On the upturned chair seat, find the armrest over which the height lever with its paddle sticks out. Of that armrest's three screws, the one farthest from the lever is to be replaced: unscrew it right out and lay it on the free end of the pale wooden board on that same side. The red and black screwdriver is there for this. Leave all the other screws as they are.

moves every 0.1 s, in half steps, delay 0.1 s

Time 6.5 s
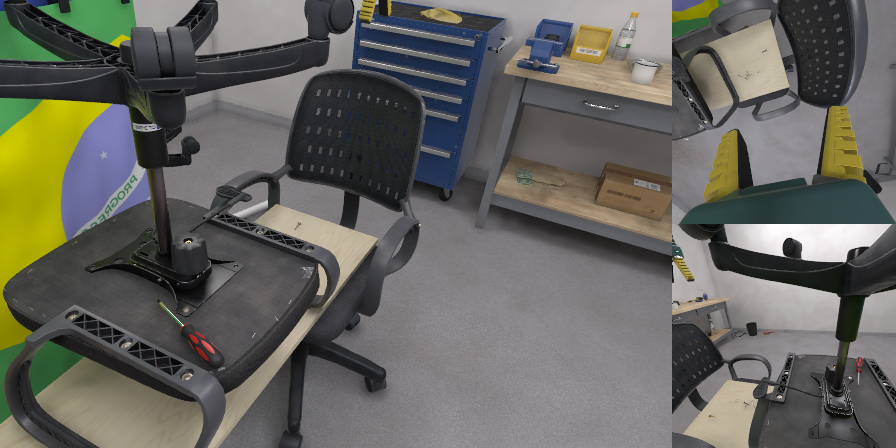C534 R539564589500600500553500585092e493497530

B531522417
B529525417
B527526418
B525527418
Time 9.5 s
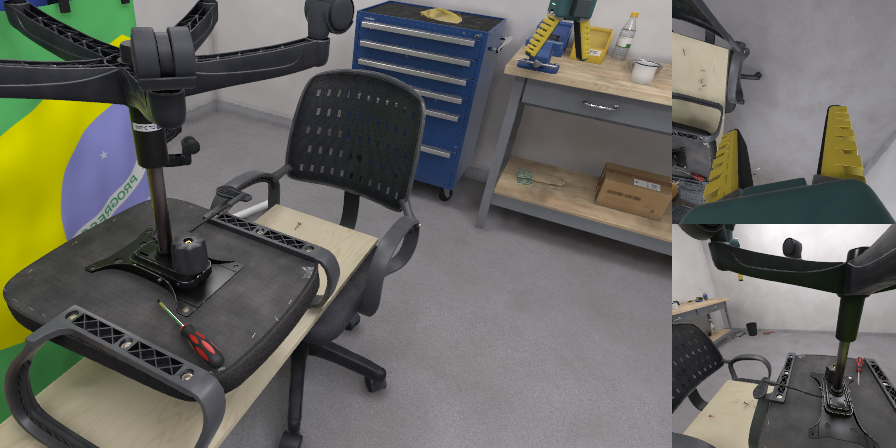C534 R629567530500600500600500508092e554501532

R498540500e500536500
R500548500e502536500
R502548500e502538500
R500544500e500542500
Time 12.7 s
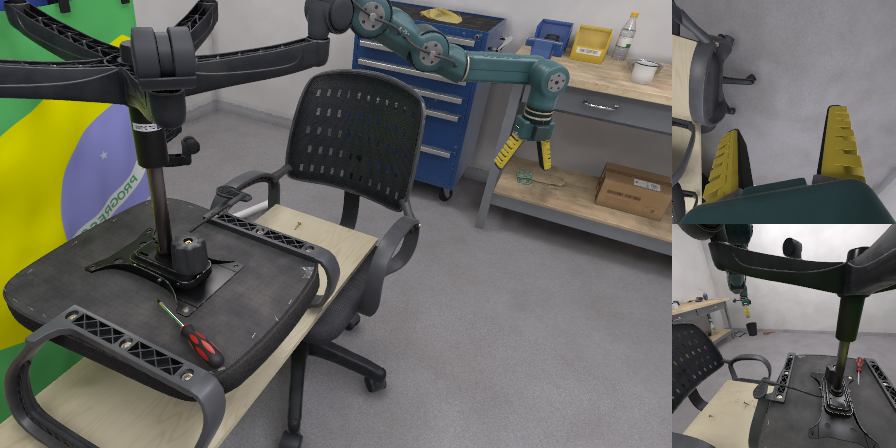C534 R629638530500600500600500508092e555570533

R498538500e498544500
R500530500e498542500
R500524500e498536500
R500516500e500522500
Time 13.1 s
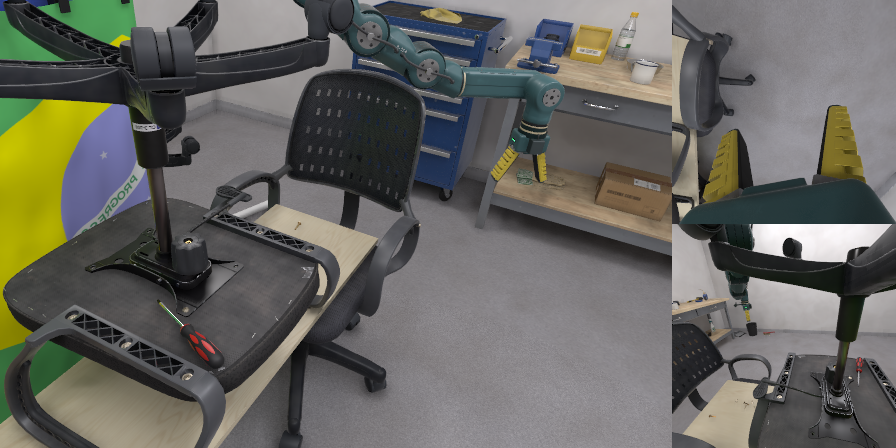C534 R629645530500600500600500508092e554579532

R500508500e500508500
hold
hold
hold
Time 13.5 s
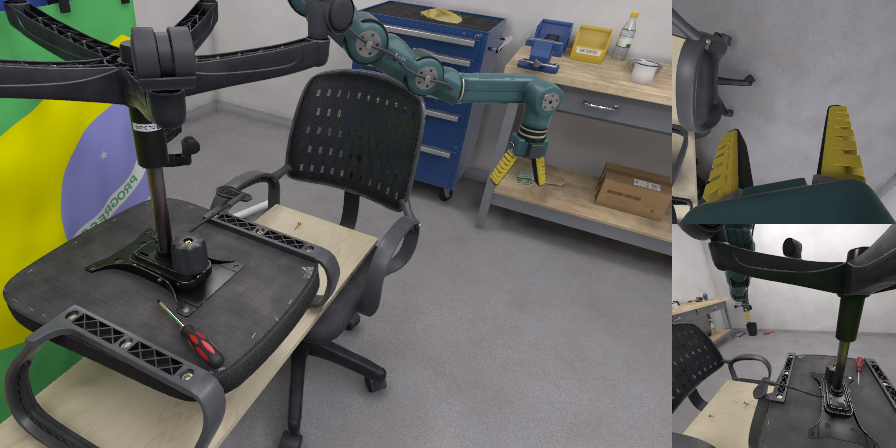C534 R629647530500600500600500508092e554580533

R486502477500492500500
R471500453500484500500
R455502430500478500500
R449500416500472500500
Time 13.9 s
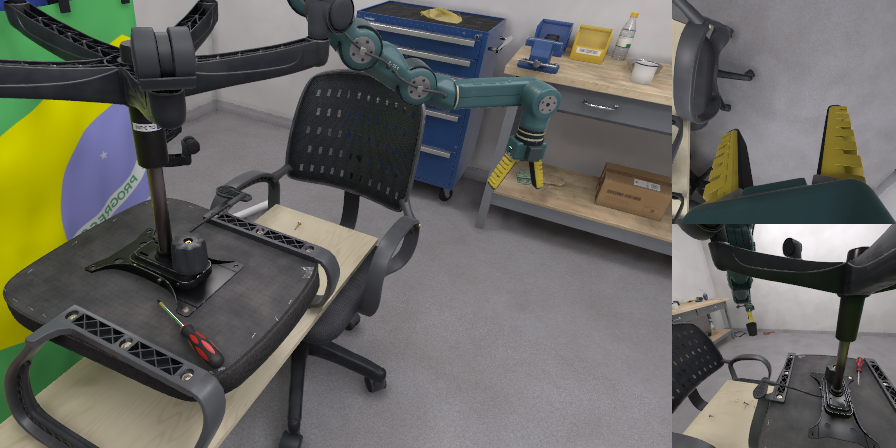C534 R623646521501600500598499518092e548588528

R445500408500470502500
R443498403500468502500
R443498403500468502500
R441500405500468502500
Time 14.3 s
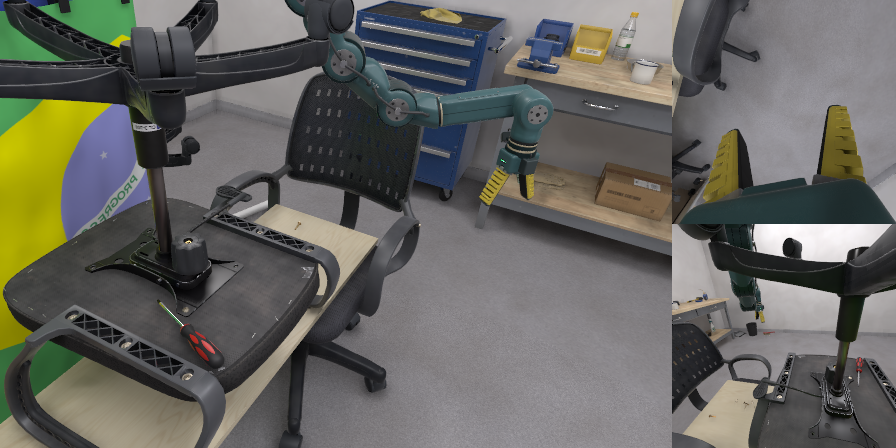C534 R613646503501600500592499538092e541595521

R443500405500468502500
R443498405500470502500
R443498405498470500500
R443500405498468500500
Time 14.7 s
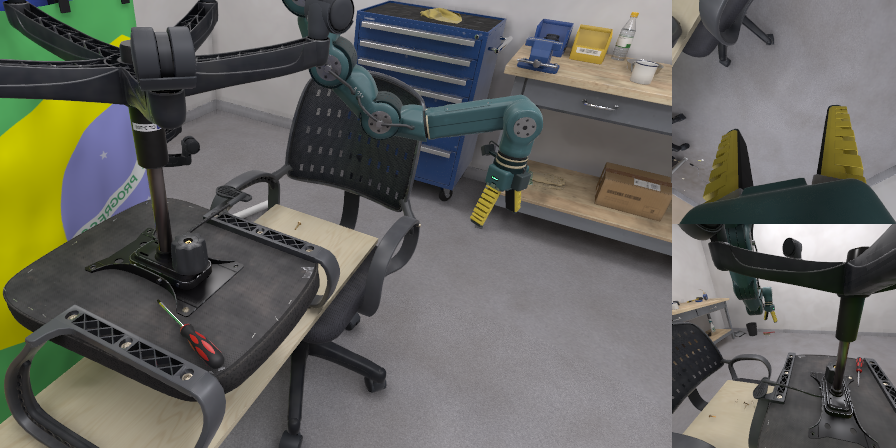C534 R598646479501600500579499562092e531601511

R443498407500468502500
R443498407500468502500
R440500411498468502500
R435500416498468502500
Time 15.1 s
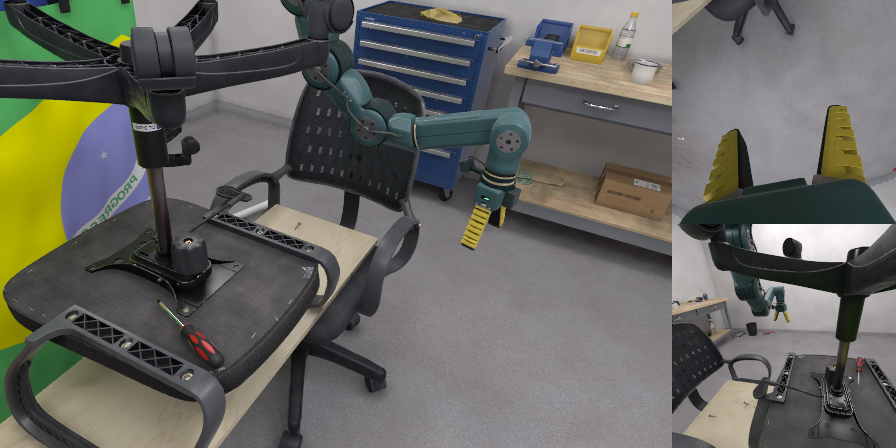C534 R585645459500600500561499579092e527602503

R434500422498468500500
R431500426500468500500
R426502431500468502500
R424504433498468502500
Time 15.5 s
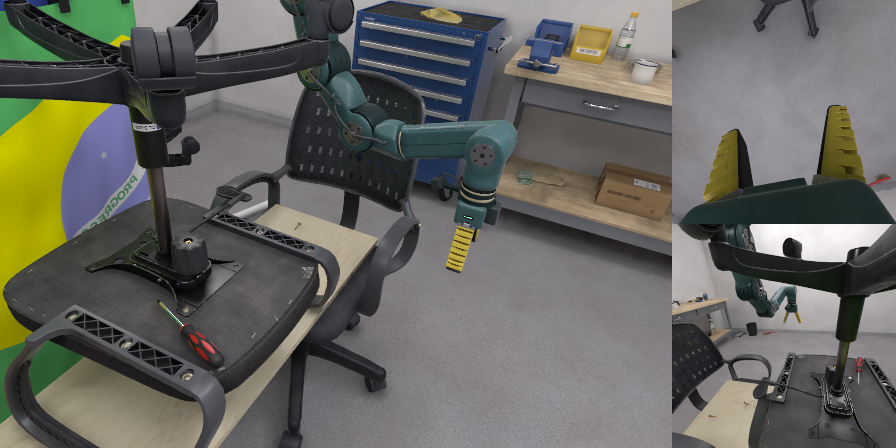C534 R570645442501600501540499592092e521603497

R419504440498468502500
R416504443500468502500
R416504447500468500500
R413506451498466500500
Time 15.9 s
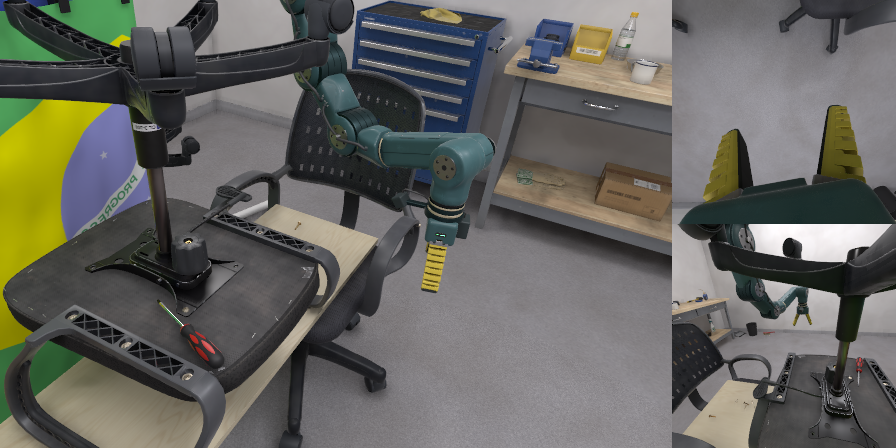C534 R552646429501600501516499599092e515604492

R408506458498466502500
R405506462500466502500
R403508463500466502500
R400510469500466502500
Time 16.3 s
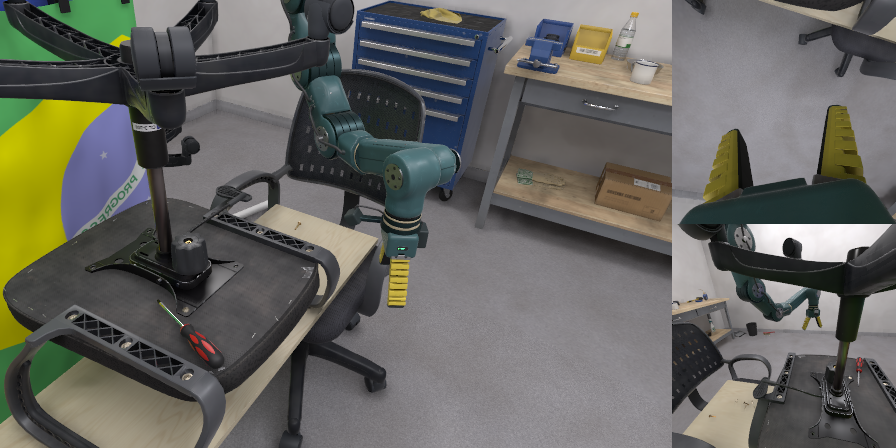C534 R530648420500600500490500599092e507605490

R397510475500466500500
R394508476498466500500
R394508478498466502500
R394510480500466502500
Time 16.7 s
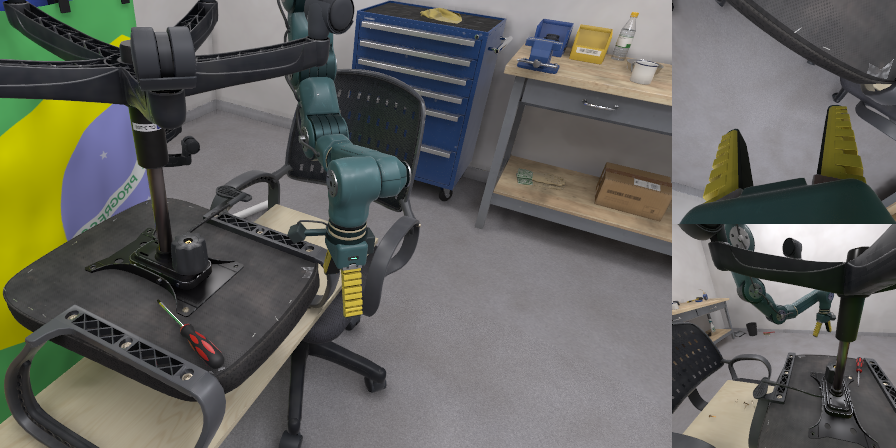C534 R507650415501600500464500593092e499605488

R392512480500466502500
R392510478498466502500
R394510478498466502500
R394510478500466502500
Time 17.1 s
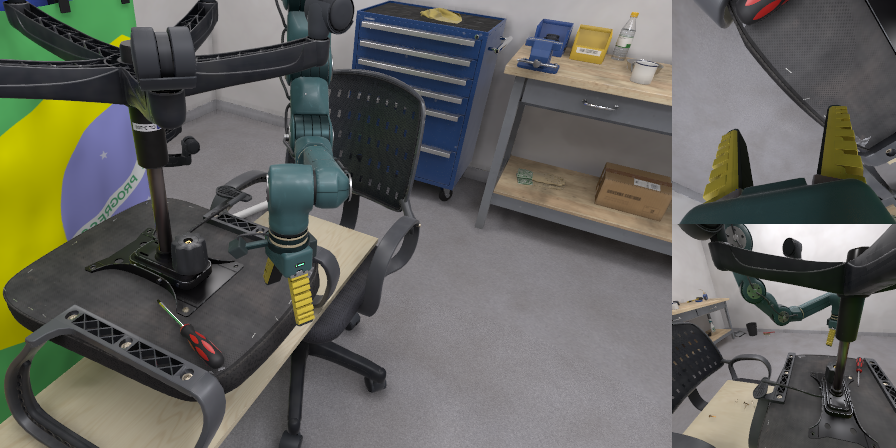C534 R483652410501600500441501581092e492604484

R394508478500466502500
R402508480500468502500
R421506485500474502500
R447504489500482502500
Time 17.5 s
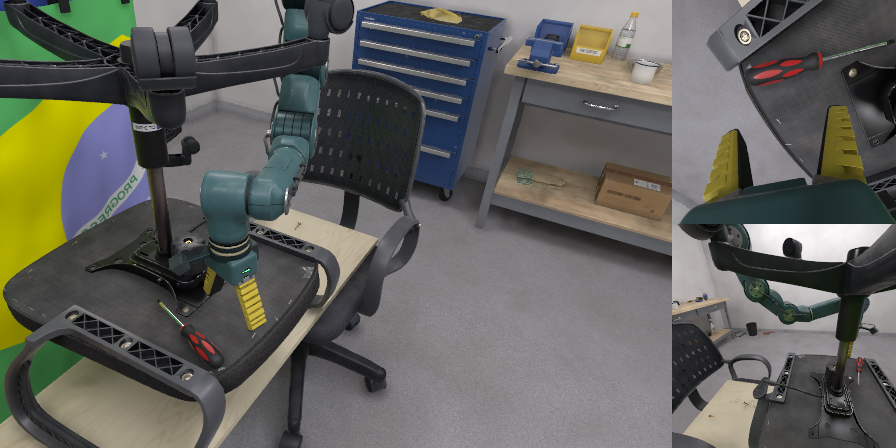C534 R462654406501600501424500565092e485600477

R475502494
hold
R500502500
hold
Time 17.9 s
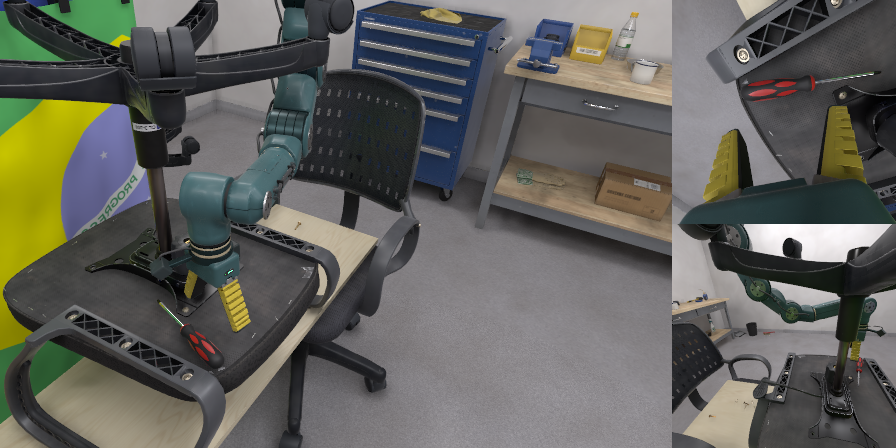C534 R459654405500600500422500562092e483600476

R500500498500502500500
R500500498500520500500
R498500498500544500500
R496500499500570500500
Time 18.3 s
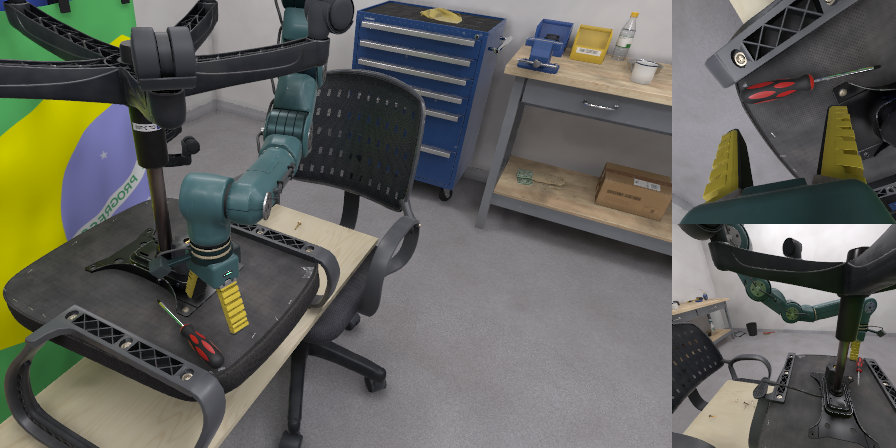C534 R459654405500600500429500570092e483599475

R494500497500586500500
R494500497500594500500
R494498497500598500500e498504498
R494500497500598500500
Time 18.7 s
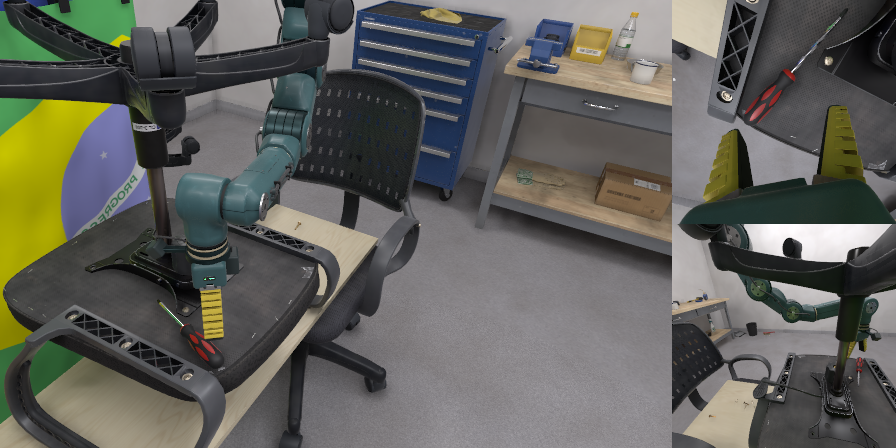C534 R457654404500600500487500599092e483599475

R494500497500598500500
R495498495500598500500
R495500495500596500500
R494500497500596500500
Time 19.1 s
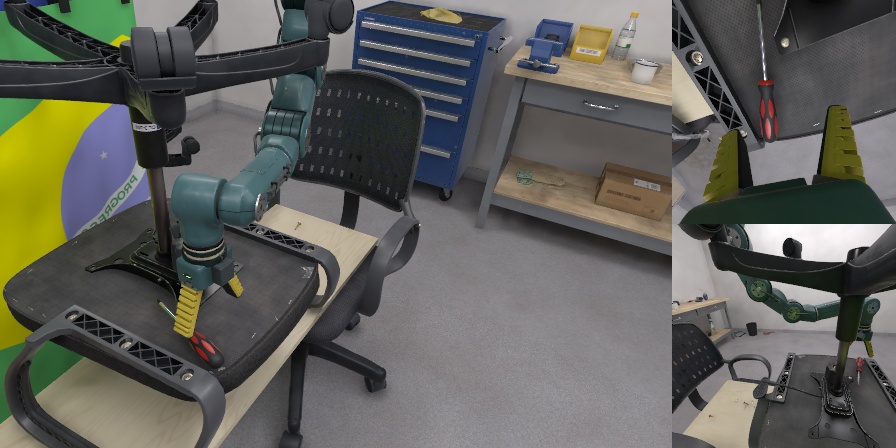C534 R456654404500600500559500581092e482599474

R494500497500598500500
R496500497500598500500
R496500497500598500500
R494500497500598500500
